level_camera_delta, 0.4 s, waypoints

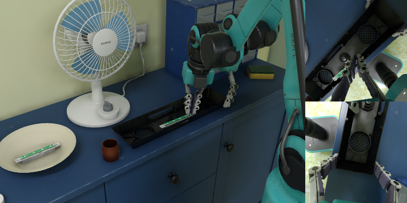R 214 576 981, -19 97 -15, -61 0 79, 100. L 121 549 872, -7 98 17, 100 5 8, 5. Camera 599, 0 52 86, 100 0 0

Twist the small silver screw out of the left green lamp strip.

R500500500500500500495 L496502499500427499495
